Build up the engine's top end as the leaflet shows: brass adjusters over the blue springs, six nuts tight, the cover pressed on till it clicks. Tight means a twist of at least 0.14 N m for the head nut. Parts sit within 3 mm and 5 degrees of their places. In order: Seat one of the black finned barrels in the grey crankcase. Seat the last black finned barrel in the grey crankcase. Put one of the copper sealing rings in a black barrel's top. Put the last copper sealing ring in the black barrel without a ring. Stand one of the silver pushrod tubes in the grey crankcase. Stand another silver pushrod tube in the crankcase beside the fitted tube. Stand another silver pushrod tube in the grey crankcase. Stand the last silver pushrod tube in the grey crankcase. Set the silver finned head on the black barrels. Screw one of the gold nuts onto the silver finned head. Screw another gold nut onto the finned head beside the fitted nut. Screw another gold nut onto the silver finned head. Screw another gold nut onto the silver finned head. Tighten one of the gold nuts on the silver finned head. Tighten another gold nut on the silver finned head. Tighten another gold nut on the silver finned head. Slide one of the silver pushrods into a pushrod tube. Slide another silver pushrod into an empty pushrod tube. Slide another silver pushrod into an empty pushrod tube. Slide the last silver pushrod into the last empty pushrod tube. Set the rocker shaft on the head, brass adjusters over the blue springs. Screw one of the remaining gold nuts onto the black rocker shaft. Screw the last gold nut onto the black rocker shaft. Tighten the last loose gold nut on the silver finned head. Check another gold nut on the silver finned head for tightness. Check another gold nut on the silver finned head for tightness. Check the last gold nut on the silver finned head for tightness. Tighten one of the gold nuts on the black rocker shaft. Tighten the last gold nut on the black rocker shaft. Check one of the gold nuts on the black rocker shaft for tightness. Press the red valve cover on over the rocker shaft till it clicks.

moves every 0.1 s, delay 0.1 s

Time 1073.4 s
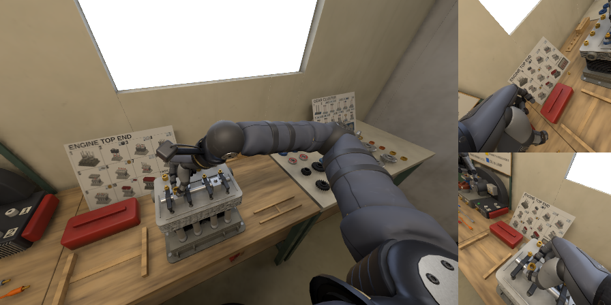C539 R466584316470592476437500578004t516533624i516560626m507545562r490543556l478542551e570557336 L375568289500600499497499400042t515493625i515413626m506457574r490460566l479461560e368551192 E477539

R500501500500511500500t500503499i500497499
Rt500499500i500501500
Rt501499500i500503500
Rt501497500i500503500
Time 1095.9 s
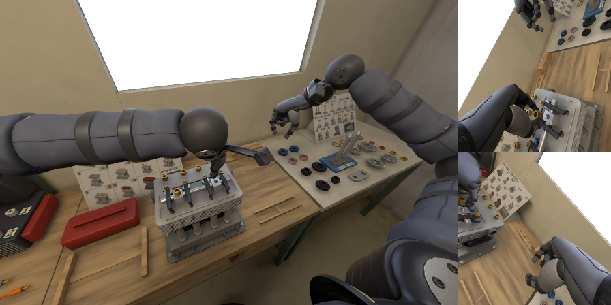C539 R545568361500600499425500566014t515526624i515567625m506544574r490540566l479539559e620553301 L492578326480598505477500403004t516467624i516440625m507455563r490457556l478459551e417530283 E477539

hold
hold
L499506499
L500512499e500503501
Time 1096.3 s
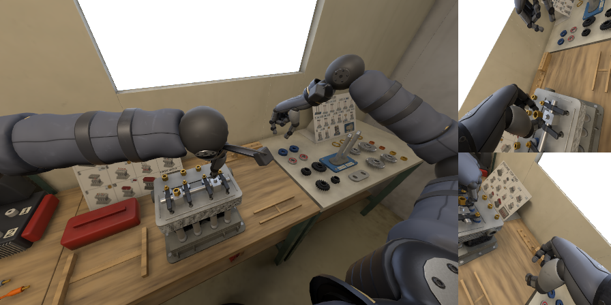C539 R545568361500600499425500566014t515526624i515567625m506544574r490540566l479539559e620553301 L492578326479598505477500403004t516467624i516440625m507455563r490457556l478459551e416530283 E477539

L500512499
L501509499
L500508499
L500507500500501500500
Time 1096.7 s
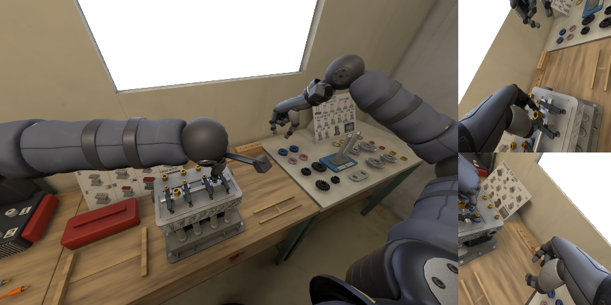C539 R545568361500600499425500566014t515526624i515567625m506544574r490540566l479539559e620553301 L492582326479598505477500403004t516467624i516440625m507455563r490457556l478459551e416531283 E477539

L499504500500507500500
L500501499500515500500
L500501499500518500500
L500501499500519499500
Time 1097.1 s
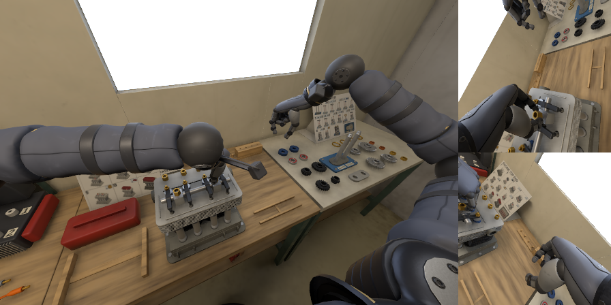C539 R545568361500600499425500566014t515526624i515567625m506544574r490540566l479539559e620553301 L492584326480598507467500406004t516467624i516440625m507455563r490457556l478459551e413534283 E477539

L500501499500519499500
L500501499500519500500e487506494
L500501499500519500500
L500501499500519500500
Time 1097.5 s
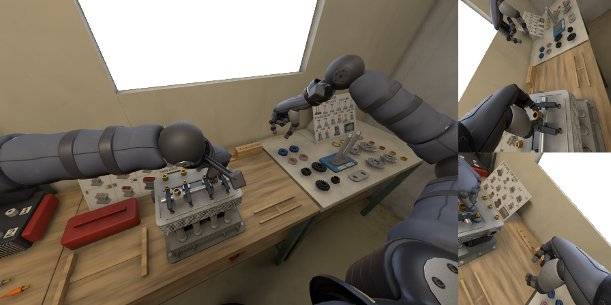C539 R545568361500600499425500566014t515526624i515567625m506544574r490540566l479539559e620553301 L492584326483598513442500418004t516467624i516440625m507455563r490457556l478459551e407537280 E477539

L500501499500519500500
L499501499499519500500
L499501499499519499500
L500501500500519499500
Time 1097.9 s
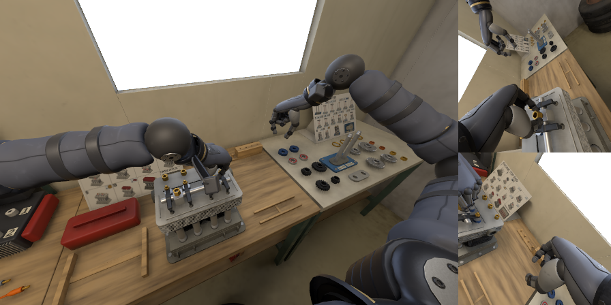C539 R545568361500600499425500566014t515526624i515567625m506544574r490540566l479539559e620553301 L492584326487598517422500438004t516467624i516440625m507455563r490457556l478459551e403540278 E477539

L500501499500519500500
L499501499500518500500
L500501500499518500500e497507499
L499501500499519500500
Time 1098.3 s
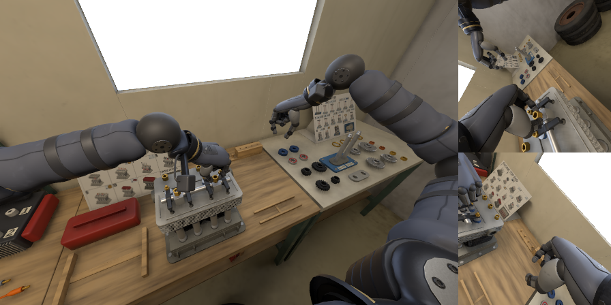C539 R545568361500600499425500566014t515526624i515567625m506544574r490540566l479539559e620553301 L492584326492598520408501461005t516467624i516440625m507455563r490457556l478459551e400545277 E477539

L499501499500519500500
L499501499500519500500
L500501500500519500500
L500501500500519500500
